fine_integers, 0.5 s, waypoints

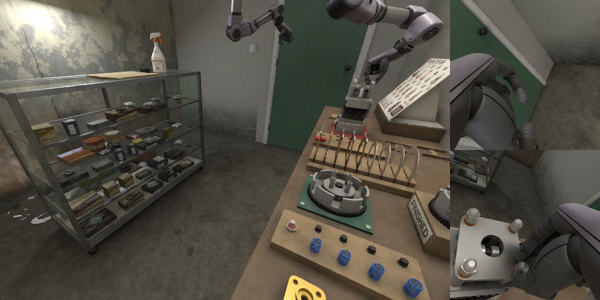R 443 -370 1032, 0 0 -100, -17 99 0, 8, tips 15 33 124, 21 57 126, 5 56 125, -11 40 65, -27 37 59. L 431 315 1196, 0 0 -100, -100 0 0, 13, tips 15 -27 109, 23 -66 110, 5 -43 74, -11 -40 66, -27 -37 59. Base. Camera -475 -995 1143, 30 84 -46, 94 -33 1
44253,-36982,103248,2684,-31289,-51,835,1459,3321,12405,2135,5748,12559,500,5565,12487,-1132,4003,6516,-2701,3741,5902,43053,31543,119639,22231,-22158,-13,1298,1533,-2678,10862,2265,-6638,10969,500,-4314,7384,-1130,-3995,6575,-2702,-3749,5926,0,0,0

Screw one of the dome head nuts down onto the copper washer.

44279,-36999,103151,-1887,-31344,82,0,1659,4721,12005,2033,4734,12262,500,4964,12187,-1137,4004,5990,-2704,3736,5487,43051,31527,119638,22230,-22157,-11,1321,1550,-2720,10805,2287,-6641,10965,500,-4330,7356,-1154,-4009,6544,-2714,-3776,5895,1,-3,-1
